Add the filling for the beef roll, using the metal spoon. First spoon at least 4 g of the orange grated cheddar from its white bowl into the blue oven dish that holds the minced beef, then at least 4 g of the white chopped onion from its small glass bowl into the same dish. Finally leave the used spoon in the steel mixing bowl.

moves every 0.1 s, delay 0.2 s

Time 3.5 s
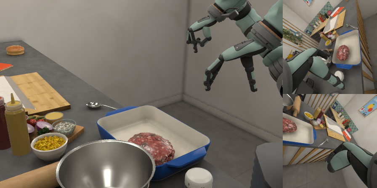C522 R548557495501600500402501517000t522539570i514542605m505537566e601530558 L551556408500600500598500483081t513510603i518411604m503411605e585549340

R492502500500501501500t499499499m500500498
R482506500500502500500t499500499
R469512501500503500500i500501500
R460516501500503501500t499501499i500501500
R456517501500504501500
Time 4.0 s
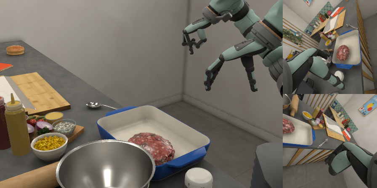C522 R539560495500600500402500520000t520536568i515538604m505537563e596532556 L551556408500600500598500483081t513510603i518411604m503411605e585549340

R455517501500504501500i500501500
R455518502500504501500t499501499i500501500
R455518502500504501500
R455517501500504501500i500501500
R454518501500504501500
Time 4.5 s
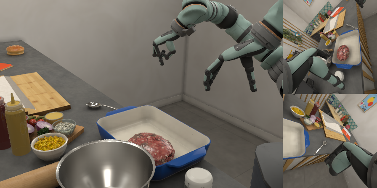C522 R514570496501600500404501528000t518537568i515537604m505537563e583538547 L551556408500600500598500483081t513510603i518411604m503411605e585549340

R454518501500504502500
R457518501500504502500i500501500
R463520502500503502500
R471524501500503502500
R481527501
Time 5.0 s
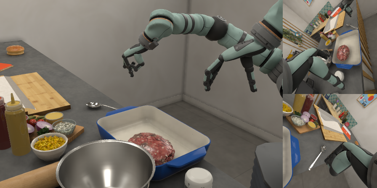C522 R489581496501600500406500535000t518537567i515537604m505537563e571548533 L551556408500600500598500483081t513510603i518411604m503411605e585549340

R487529501500502501500
R490530501
R491530501500502501500
R491528501
R493523501499501500500
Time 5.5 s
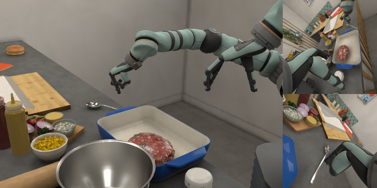C522 R481598496500600500408500538000t518537567i515537604m505537563e566558528 L551556408500600500598500483081t513510603i518411604m503411605e585549340

R496515501499501500500
R499507501
R501502501
hold
hold
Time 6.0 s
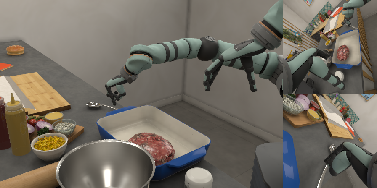C522 R478606496500600500408500540000t518537567i515537604m505537563e564563526 L551556408500600500598500483081t513510603i518411604m503411605e585549340

hold
hold
R502497501
R503496501
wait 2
R502499501
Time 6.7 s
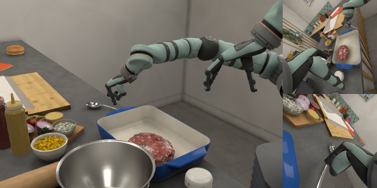C522 R478606496500600500408500540000t518537567i515537604m505537563e564562527 L551556408500600500598500483081t513510603i518411604m503411605e585549340

R501501502
R500502502
R500503502
R500504502501500500500
R500504502
R501503502
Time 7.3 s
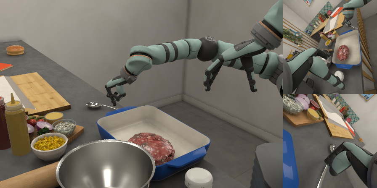C522 R477608496500600500408500540000t518537567i515537604m505537563e564564526 L551556408500600500598500483081t513510603i518411604m503411605e585549340

R501503503
R501504502
R501504501
R501504501
R502504501
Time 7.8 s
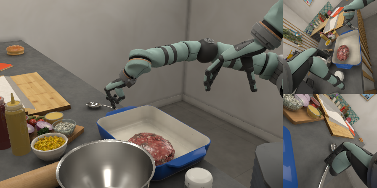C522 R477611497500600500408500540000t518537567i515537604m505537563e564565526 L551556408500600500598500483081t513510603i518411604m503411605e585549340

R502504501
R502504501
R502504501
R502504501
R502504501
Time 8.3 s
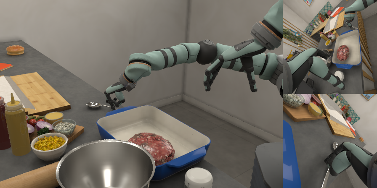C522 R477614497500600501408500540000t518537567i515537604m505537563e563567527 L551556408500600500598500483081t513510603i518411604m503411605e585549340

R501504501
R502498501
Ri499502501
R501499501
hold
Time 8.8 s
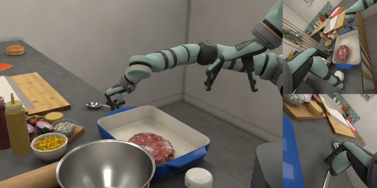C522 R477615497500600501408500540000t518537568i515537603m505537563e563567527 L551556408500600500598500483081t513510603i518411604m503411605e585549340

Ri499503501
Ri499503501
R501499502i499504501
R502498507
R504498512i499504501
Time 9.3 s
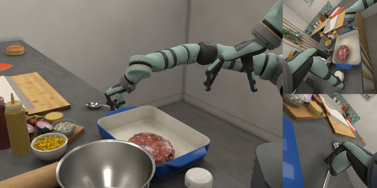C522 R477615497500600501408500540000t518537567i515539604m505537563e563567527 L551556408500600500598500483081t513510603i518411604m503411605e585549340

R507498516
R508498519i500502501
R504498520
R500498520
R495498519i499500500
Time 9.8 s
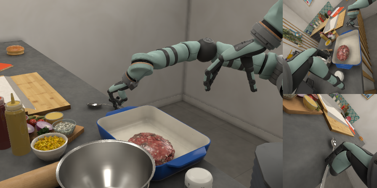C522 R479614506500600501408500540000t518537567i515540605m505537563e565566535 L551556408500600500598500483081t513510603i518411604m503411605e585549340

R491499519
R491499519i500499500
R492498518
R495497514
R499494509
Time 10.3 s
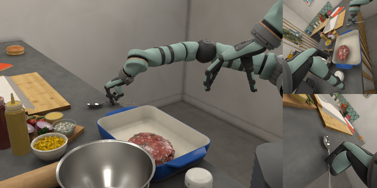C522 R474614516500600500408500540000t518537567i515540604m505537563e565568536 L551556408500600500598500483081t513510603i518411604m503411605e585549340

R502485504
R504475499
R504466498
R503459500
R502462501
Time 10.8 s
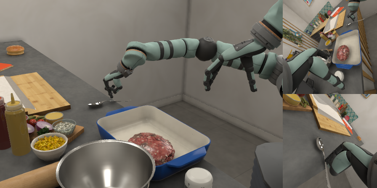C522 R474604518500600500408500540000t518537567i515540604m505537563e566564535 L551556408500600500598500483081t513510603i518411604m503411605e585549340

R502470500
R502483500
hold
hold
hold
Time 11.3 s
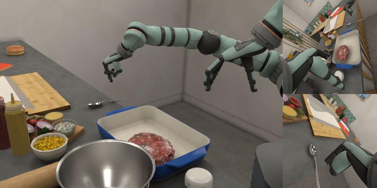C522 R474592518500600500408500540000t518537567i515540604m505537563e566558531 L551556408500600500598500483081t513510603i518411604m503411605e585549340

hold
hold
hold
R503499501
hold
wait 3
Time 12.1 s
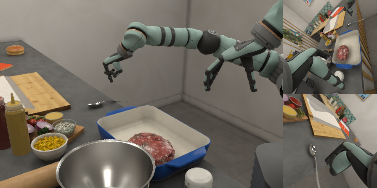C522 R474592518500600501408500540000t518537567i515540604m505537563e567558531 L551556408500600500598500483081t513510603i519411604m504411605e585549340

Li501500500
Lm501500500
Li502500500m502500500
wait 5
R507494502 Lt500495501i500508501m500506500
R512488505 Lt500489501i500514501m500511500
R520480508 Lt500488501i500513500m500512500
R528473511 Lt500488500i500511500m500512500
R532470513 Lt500489500i500512500m500512500
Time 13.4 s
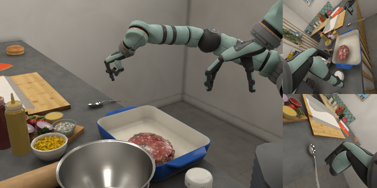C522 R477589519500600501408500540000t518537567i515540604m505537563e570554537 L551556408500600500598500483070t513503605i520422606m505419605e585549340

R534470514 Lt500488500i500512500m500512500
R537473515 Lt500488500i500512500m500512500
R541476517 Lt500489500i500505500m500512500
R544480518e528492530 Lt500491500i500505500m500505500
R546483519499500499500 Lt500497500m500504500
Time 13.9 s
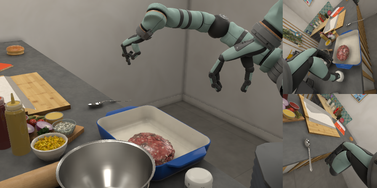C522 R495574526499600501408499540000t518537567i515540604m505537563e584543554 L551556408500600500598500483034t513485605i520440605m505437605e585549340

R546483519 Lt500501500i500501500m500501500
R546483519 Lt500494498i500504499m500505499
R546484519 Lt500498500i500501500m500501500
R546484518 Lt500495499i500503499m500502499
R546483518 Lt500501500i500499500m500499500
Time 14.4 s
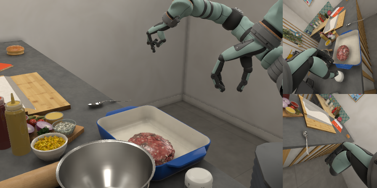C522 R519565536499600500408499539000t518537567i515540604m505537563e604541570 L551556408500600500598500483021t513478604i520444605m505444605e585549340

R546483519 Lt500501500
R546484519
R546484518
R545484517
R541485516
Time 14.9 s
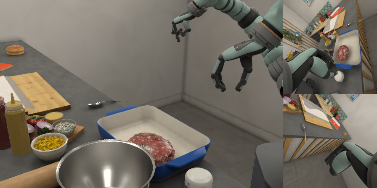C522 R544557547499600500408499539000t518537567i515540604m505537563e624543579 L551556408500600500598500483021t513478604i520444605m505444605e585549340

R530489512
R519492507
R509495503
hold
hold
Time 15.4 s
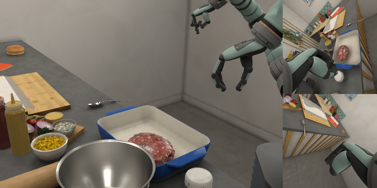C522 R561552553499600500408500539000t518537567i515540604m505537563e634547582 L551556408500600500598500483021t513478604i520444605m505444605e584549340

hold
R502498500
hold
L502498499
L503497499
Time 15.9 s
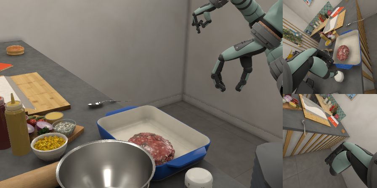C522 R561552553500600500408500539000t518537567i515540604m505537563e634547582 L551556408500600500598500483021t513478604i520444605m505444605e584549340

hold
hold
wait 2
L498498502
L494497504502500501500
L489497507504499503500
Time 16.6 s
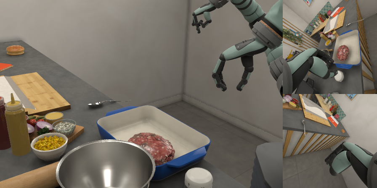C522 R561552553500600500408500539000t518537567i515540604m505537563e633547582 L551555408500600500598500483021t513478604i520444605m505444605e584548340

L483496511505499504500e494498505
L477495514505500505500e492497506
L471494516506500507500e489497509
L465493519507500509500e487498510
L459492521507501512500e486498511
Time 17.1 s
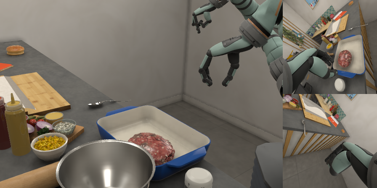C522 R561552553500600500408500539000t518537567i515540604m505537563e634547582 L541554414494600508598507484022t513478604i520444605m505444605e580547343

L454490523506502515500e484498513
L450489524504503518500e483497515
L447489526502505522500e483498516
L446488527499507525500e482499518
L447488528496509528500e482499519
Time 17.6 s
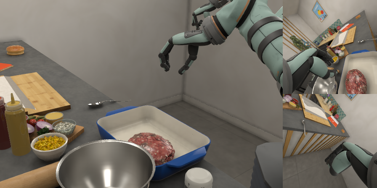C522 R561552553500600500408500539000t518537567i515540604m505537563e634547582 L515549427470594518592533482022t513478604i520444605m505444605e571545351

L450488531491512531500e482500520
L458488535486515534500e481500523
L467487543481518536500e481500526
L478486553476521538500e481498531
L489489562471524540500e480499536
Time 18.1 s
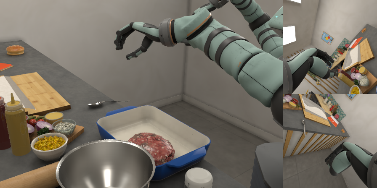C522 R561552553500600500408500539000t518537567i515540604m505537563e634547582 L486543445428568516555569454022t513478604i520444605m505444605e562544363

L500495568467525541500e483497539
L510504570464525540500e485498541
L518514571461526540500e487499544
L522524567459525539500
L522533560458523538500
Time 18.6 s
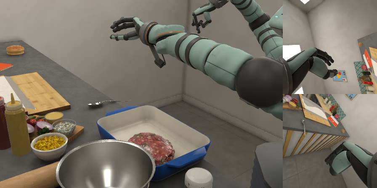C522 R561552554500600500408500539000t518537567i515540604m505537563e634547582 L482539477406521527485545412022t513478604i520444605m505444605e555542380

L521540550458522536500
L518544540458520533500e498504541
L513543530459517531500e500505539
L506541520461514529500e502505538
L502536512464511526500e504504535
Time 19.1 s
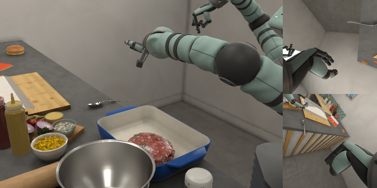C522 R561552554500600500408500540000t518537567i515540604m505537563e634547582 L493558510422494563449448432022t513478604i520444605m505444605e552541404

L500531507467509523500e505505532
L498524503470507521500e505505530
L496518500474505519500e505505526
L495511498478504516500e505505521
L496508497482502513500e504506517
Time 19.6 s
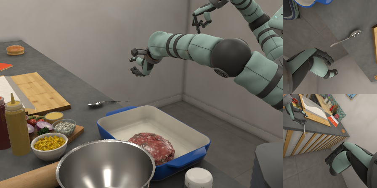C522 R561552554500600500408500539000t518537567i515540604m505537563e634547582 L493579518438511578482402499022t513478604i520444605m505444605e555543424

L497504497487501510500e503505513
L498502498491501506500e502505510
L500500498496500503500
hold
hold
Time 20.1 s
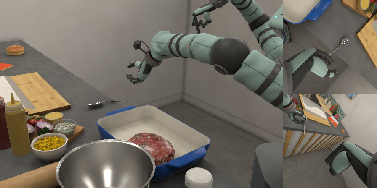C522 R561552554500600500408500539000t518537567i515540604m505537563e634547582 L491584518439520576502404527022t513478604i520444605m505444605e557544429

L501498499500500500500
hold
L501500498
L501503498
L501508498
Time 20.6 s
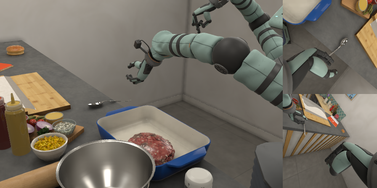C522 R561552554500600500408500539000t518537567i515540604m505537563e634547582 L491584518438520576502404527022t513478604i520444605m505444605e557544429

L501516498
L501523498
L501526498
L501526498
L502526499
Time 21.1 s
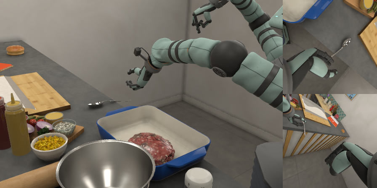C522 R561552554500600500408500539000t518537567i515540604m505537563e634547582 L491591517438520576502404527022t513478604i520444605m505444605e556546430

L502527499
L500526499
L499524500
L497522503
L496518505
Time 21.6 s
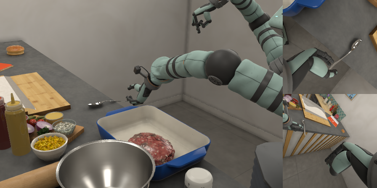C522 R561552554500600500408500539000t518537567i515540604m505537563e634547582 L490608518438520576502404527022t513478604i520444605m505444605e553554432

L498512504
L499506501500499500500
hold
L501498499
L501498499
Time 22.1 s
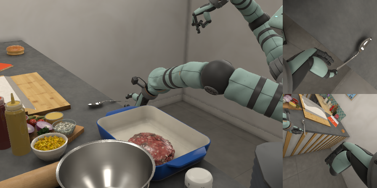C522 R561552554500600500408500539000t518537567i515540604m505537563e634547582 L488616520438520576502404527022t513478604i520444605m505444605e552560435

hold
hold
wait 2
L501498497
hold
hold
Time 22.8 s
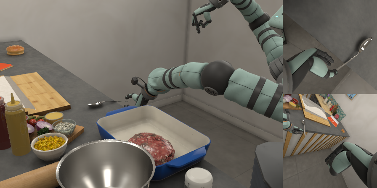C522 R561552554500600500408500539000t518537567i515540604m505537563e634547582 L488616520438520576502404527022t513478604i520444605m505444605e553560435

L500498501
L498499504
L495500506
L494501508
L494500508
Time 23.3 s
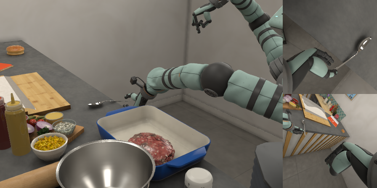C522 R561552554500600500408500539000t518537567i515540604m505537563e634547582 L487617521438520576502404527022t513478604i520444605m505444605e553562436

L495500506
L497500504
L498500502
hold
hold
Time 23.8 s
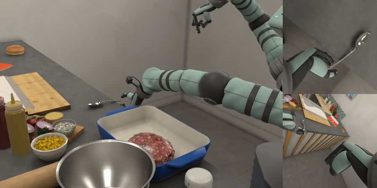C522 R561552554500600500408500539000t518537567i515540604m505537563e634547582 L483618526438520576501404527022t513478604i520444605m505444605e554571443

hold
Lt500496500i500504500m500504500
hold
Li500504500m500504500
Lt500497500i500504500m500505500
Lt500497500i500504500
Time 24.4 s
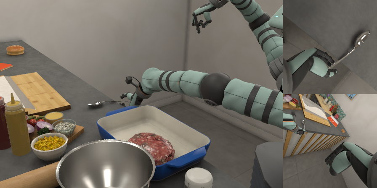C522 R561552554500600500408500539000t518537567i515540604m505537563e634547582 L483618526438520576502404527015t513475604i520447605m505447605e554571443

Lt500497500i500504500m500505500
Lt500497500i500504500m500505500
Lt500497500i500504500m500505500
Lt500497500i500505500m500505500
Lt500497500i500505500m500504500
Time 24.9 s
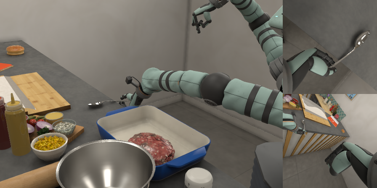C522 R561552554500600500408500539000t518537567i515540604m505537563e634547582 L483618526438520576502404527005t513471604i520453605m505454605e554571443

Lt500501500i500502500m500501500
Lt500494498i499502499m500503498
Lt501488495i498504497m499505496
Lt502484494i498505497m499507496
hold
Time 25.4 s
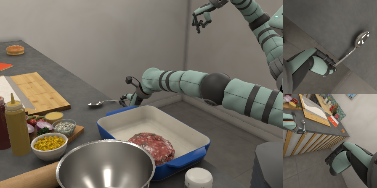C522 R561552554500600500408500539000t518537567i515540604m505537563e634547582 L483618526438520576502404527000t513469604i520457605m506457605e554571443

Li499506498
Lt501487495m500508496
hold
hold
L502494498
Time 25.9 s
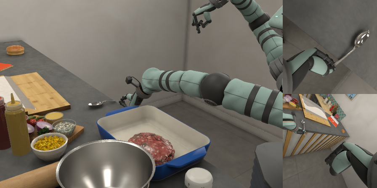C522 R561552554500600500408500539000t518537567i515540604m505537563e634547582 L483618526438520576502404527000t513467603i520457605m506457605e554571443

L502490498
L502483498
L501477498
L501474497502499499500
L500472494503498498500
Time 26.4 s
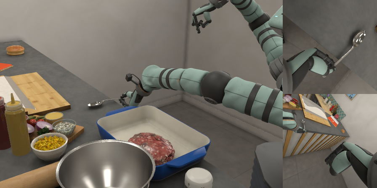C522 R561552554500600500408500539000t518537567i515540604m505537563e634547582 L483613526438520576502404527000t514467604i520456605m507458605e555568442

L498470490506496497500
L496469486509494495500
L493467482511492494500
L491467479513491493500
L491467478513491492500
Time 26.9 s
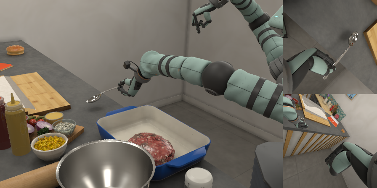C522 R561552554500600500408500539000t518537567i515540604m505537563e634547582 L481597522433516573493402516000t514467604i520455605m507459604e553559435

L490466477513492492500
L489467476513492493500
L489467474513491493500
L488467473513491493500
L487468472513491493500
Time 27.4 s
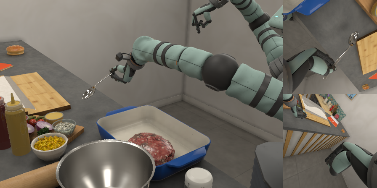C522 R561552554500600500408500539000t518537567i515540604m505537563e634547582 L475581511424510565480402492000t514467604i520456605m507459604e551553426

L487469471513491493500
L486471469513491493500
L485476466512491493500
L485482464512491492500
L485487461513492493500
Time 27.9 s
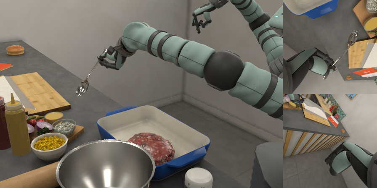C522 R561552554500600500408500539000t518537567i515540604m505537563e634547582 L466563493414507551470413461000t514467604i520456605m507458604e549549413

L485491460513492493500
L485493458513491493500
L484493457513491493500
L484494456512491493500
L485494455512491493500
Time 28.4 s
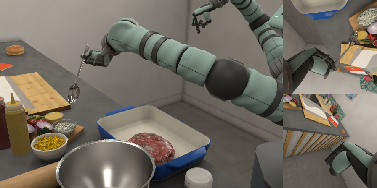C522 R561552554500600500408500539000t518537567i515540604m505537563e634547582 L456558471408509538467431436000t514467604i520456605m507458604e547551399

L485497456512491493500
L486500459511492493500
L490505468509494495500
L495511479506496497500
L499511489
